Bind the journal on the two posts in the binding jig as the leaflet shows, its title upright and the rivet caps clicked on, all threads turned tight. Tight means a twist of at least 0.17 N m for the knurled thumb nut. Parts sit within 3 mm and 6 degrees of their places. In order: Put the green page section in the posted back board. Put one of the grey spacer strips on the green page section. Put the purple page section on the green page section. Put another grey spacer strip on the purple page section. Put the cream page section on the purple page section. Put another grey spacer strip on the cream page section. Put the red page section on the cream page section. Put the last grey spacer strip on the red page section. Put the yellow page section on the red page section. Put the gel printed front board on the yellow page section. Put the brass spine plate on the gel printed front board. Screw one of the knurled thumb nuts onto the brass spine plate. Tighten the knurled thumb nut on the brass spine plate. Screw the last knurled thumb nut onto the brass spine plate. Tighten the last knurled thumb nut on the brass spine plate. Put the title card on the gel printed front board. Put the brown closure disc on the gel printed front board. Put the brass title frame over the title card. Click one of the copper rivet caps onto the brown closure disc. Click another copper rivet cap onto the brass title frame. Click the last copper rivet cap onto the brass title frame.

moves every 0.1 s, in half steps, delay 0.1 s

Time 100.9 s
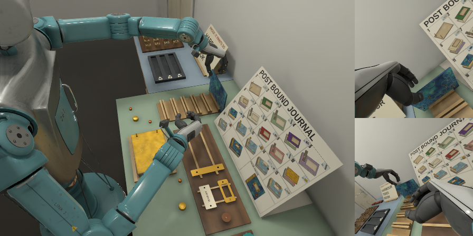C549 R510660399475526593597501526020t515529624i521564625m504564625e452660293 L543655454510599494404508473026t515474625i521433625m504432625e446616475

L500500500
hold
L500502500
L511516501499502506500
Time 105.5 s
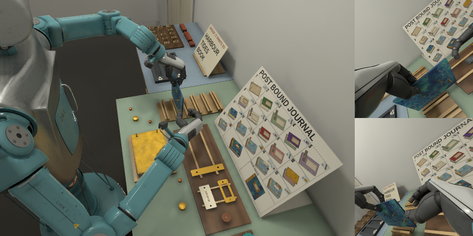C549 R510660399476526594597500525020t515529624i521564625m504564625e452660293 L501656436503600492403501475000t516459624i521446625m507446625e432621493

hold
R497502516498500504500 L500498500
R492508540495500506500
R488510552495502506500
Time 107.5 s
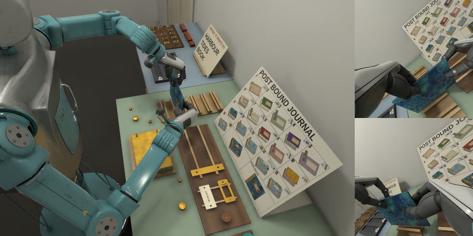C549 R507664414476528593597504524004t515538624i521556626m504558625e452666306 L501656436502600491403500476000t516459624i521446625m506447625e433621493

Rt500504500
Rt500507498i499493498m500497499
Rt502520491i499483493m501492497
Rt504532482i498474488m501488494
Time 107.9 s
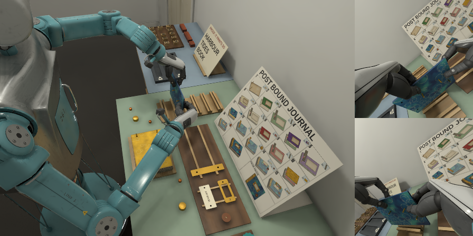C549 R507664414476528593597504524001t515541624i521557626m504558625e452666306 L501656436502600492403500475000t516459624i522446625m506447625e433621493

Rt505534479i498474486m501488494 Li497522488
Rt505534480i497473486m500488494 Lt505465480i497521489
Lt502482493i498510496m499508496
Lt500501500i501500500m500500501
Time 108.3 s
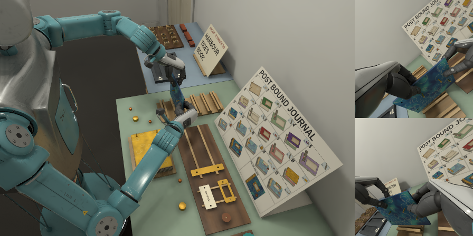C549 R507664414476528593597504524000t516543623i521555626m504556624e452666306 L501656436502600491403500475000t516459624i522446625m506447625e433621493

Li500499500m500499500
Lt500501500i501499500m501498500
Lt500501499i500498499m501498499
Lt500502500i500497500m501497500
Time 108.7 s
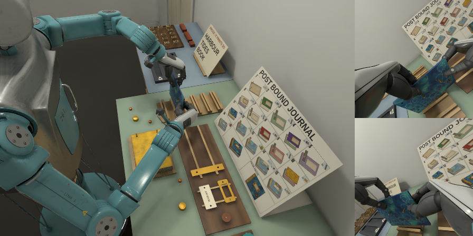C549 R507664414476528593597504524000t515543623i521555626m504556624e452666306 L501656436502600491403500475003t516462625i522444625m506444625e433621493

Lt500508500i500492500m499493500
Lt500509499i499493500
Lt499507500m498495500
Lt499502500
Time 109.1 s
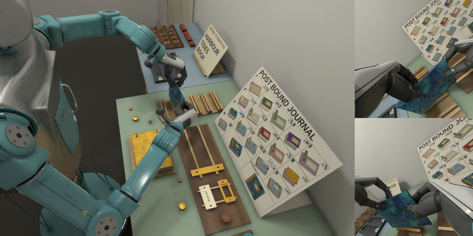C549 R507664414476528593597504524000t515543623i521555626m504556624e452666306 L501656436502600491403500475016t516469624i522437625m506438625e433621493

hold
hold
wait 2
L500484500
L500460500t500499500i500499501
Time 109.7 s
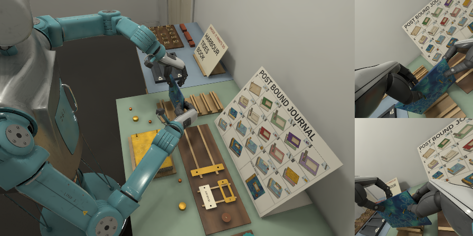C549 R507664414476528593597504524000t515543623i521555626m504556624e452666306 L501655436502600491403500475018t515470624i521436625m505437625e433621493

R507496468499500506500 L496446498500508500500t500494500i500503501m499505500
R517492419498500513500 L489448499502520501500i500504500
R521490386498500519500 L480464499504540500500t500495500i500506500m500505500
R521490377498500523500 L468482498507560499500t500495498i500505498m500502499
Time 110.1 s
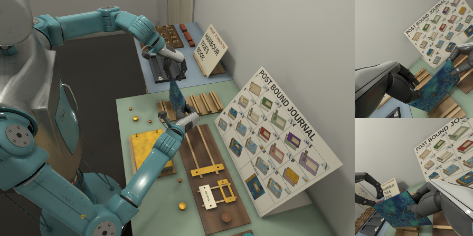C549 R509663403474527593597510524000t515543623i521555626m504556624e452661294 L500646436502600492401500485010t515465625i521439626m504441625e432616495

R509494389493500534500e493444417 L462494500507574499500t501485495i499511497m501505498
R489500408486502547500e496444429 L461498499505578498500t500497499i500503499m500501499
R473506432482502556500e499450446 L459498498504578500500t501491497i500506498m500503499
R465512452480504559500 L459498498506578501500m500502499
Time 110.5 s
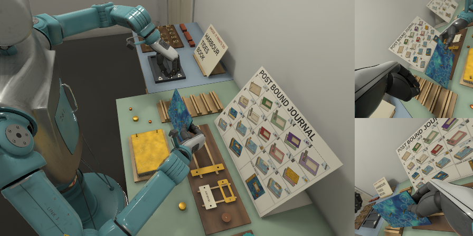C549 R508662380467526591588543520000t515543623i521555626m504556624e451650279 L490644436500600498410501544000t515458622i521446624m504444624e424616501

R462514464479504558500 L471496500504558500500
R459516465479504558500 L487498500503528499500t500505502i500497501m500498501
R459516465478504560500 L497500501500508500500t500507503i500497502m500497502
R459514465480504561500
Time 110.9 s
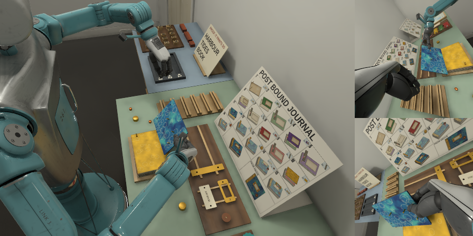C549 R500665373460524589566574509000t515543623i521555626m504556624e452643275 L487644436500600500425500566000t515458622i521445624m504445624e422617503

R458514467480504559500 Lt500504501
R458514467479502559500
R458516467479502559500
R460516468479504559500
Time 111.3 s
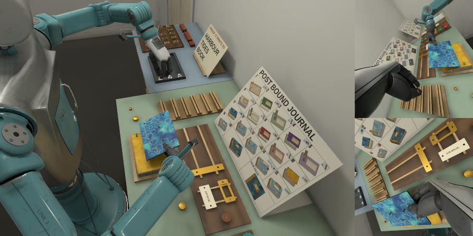C549 R492668365454519586529596494000t515543623i521555626m504556624e454640274 L487644436500600500425500566005t515463624i521443626m504443625e422617503

R470512475486502544500
R486504487492500521500
hold
hold
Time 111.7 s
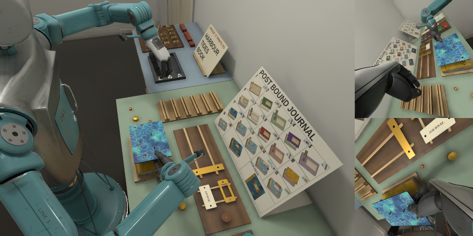C549 R486670361451515586504599484000t515543623i521555626m504556624e454640274 L487644436500600500425500566005t515463624i521443626m504443625e422617503

R501502503
R500512504496498498500
R502522505493498497500
R502524505495498497500
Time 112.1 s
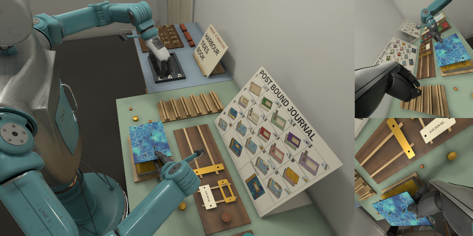C549 R486672361450518585505598482000t515543623i521555626m504556624e455641275 L487644436500600500425500566005t515463624i521443626m504443625e422617503

R500520504496498498500
R499512502
hold
hold
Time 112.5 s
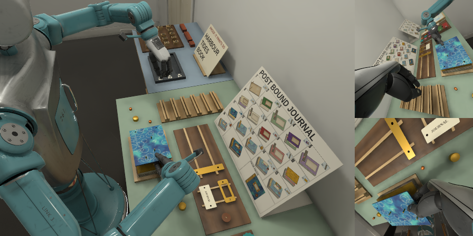C549 R486675362449520584506598480000t515543623i521555626m504556624e455641276 L487644436500600500425500566005t515463624i521443626m504443625e422617503

hold
R501502498499502502500
R503504499
R501508498
R500510500
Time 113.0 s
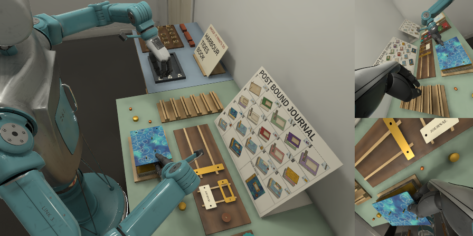C549 R487676362450520584505598480000t515543623i521555626m504556624e455642276 L487644436500600500425500566005t515463624i521443626m504443625e422617503

R500508500
hold
hold
hold
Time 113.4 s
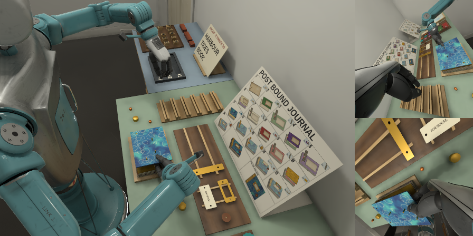C549 R487677362450520584505598480000t515543623i521555625m504556624e455642277 L487644436500600500425500566005t515463624i521443626m504443625e422617503

R499502502491500496500t502518492i499486494m501494498
R499504502482500491500t501500500i500499500m500499500
R499504502480500490500t500499500i500501500m500501500 L500500500
R500502500484500492500t500499500i499502500m500501499
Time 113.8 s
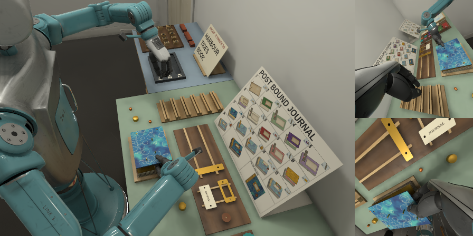C549 R487678362451530582510595470001t515541624i522556626m504557625e456641277 L487644436500600500425500566005t515463624i521443626m504443625e422617503

R501502498487498494500t500499499i500502499m500502499
R501502498489498495500t500498500i500503500m500502500
R503502495488498492500t500493500i500505499m500505500
R507502490488500492500m500506501
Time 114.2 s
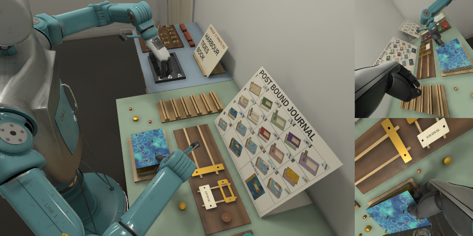C549 R487679361452540578515591462006t515538624i522559625m504559624e458640278 L487644436500600500425500566005t515463624i521443626m504443625e422617503

R510502483491500496500i499502500m500507501
R514502476t500497501m500506501
R517500470m501500500
R516500472i500499500m500496500
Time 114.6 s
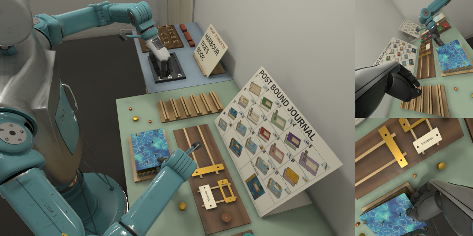C549 R490679356453544576517590459017t515532624i521562626m504566626e458638277 L487644436500600500425500566005t515463624i521443626m504443625e422617503

R510500483
hold
hold
hold
R510452494507498490500t500495500i500505500m500505500
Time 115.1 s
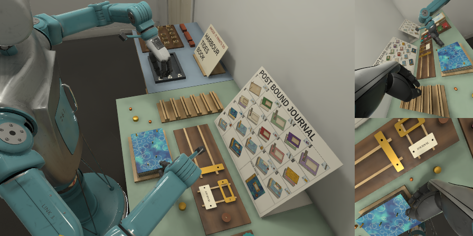C549 R491679354453544576517590459014t515532625i521561626m504561625e458638276 L487644436500600500425500566005t515463624i521443626m504443625e422617503

R522412491516494476500t500491500i500509500m500509500
R527428504526490459500
R525472523536486444500
R525496532540484435500e457504469
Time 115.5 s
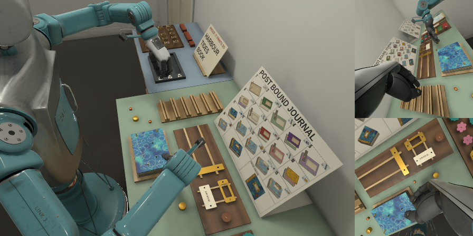C549 R496666355459542581543587477031t515524625i521570626m504570625e454634270 L487644436500600500425500566005t515463624i521443626m504443625e422617503

R526500534541482433500e459508474
R526502533541480433500e467518486
R529504532541478433500e470532497
R532506526536472435500
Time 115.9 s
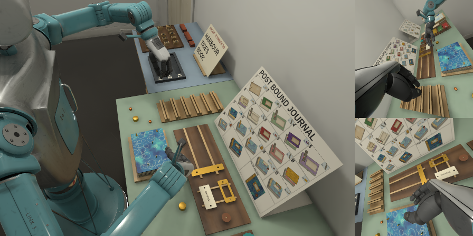C549 R501666362465536586577564505032t515523625i521570626m504570625e447638267 L487644436500600500425500566005t515463624i521443626m504443625e422617503

R534508521528466433500
R537510515518460435500
R538512509510452438500
R537512502499446442500
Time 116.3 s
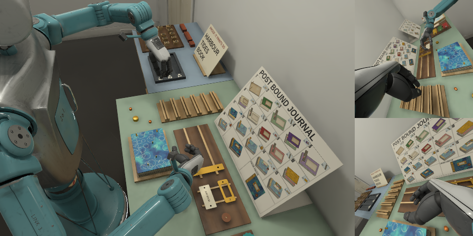C549 R508668366458538583591520536032t515523625i521570626m504570625e448649276 L487644436500600500425500566005t515463624i521443626m504443625e422616503

R535514497489444444500
R532514493482444445500
R531514491479444446500
R532514489479444446500
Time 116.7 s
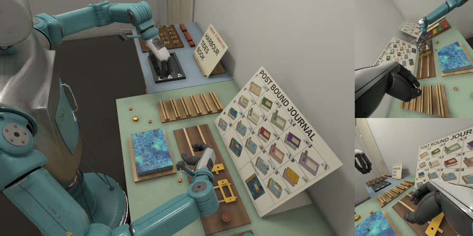C549 R516672364449566556567489574032t515523625i521570626m504570625e461649290 L487644436500600500425500566005t515463624i521443626m504443625e422616502

R531514491479442446500
R529516490478442445500
R528516491477444447500
R527516491479444448500
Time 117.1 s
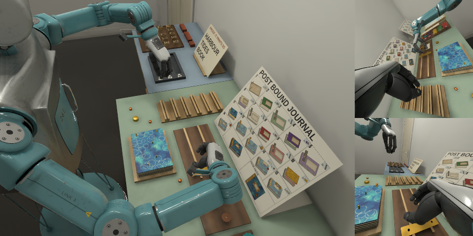C549 R522676361461587529530483594032t515523625i521570626m504570625e471642301 L487644436500600500425500566005t515463624i521443626m504443625e422616502

R528516489479444446500
R526518488479444446500
R523518489479448450500
R515510492486466469500
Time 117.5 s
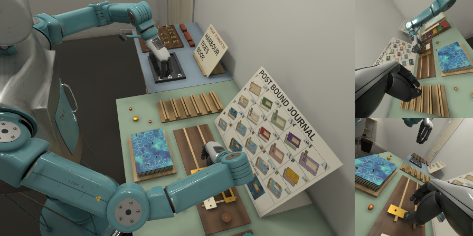C549 R529680358490599505485494599032t515523625i521570626m504570625e476637306 L487644436500600500425500566005t515463624i521443626m504443625e422616502

hold
R500500500499498497500
hold
hold
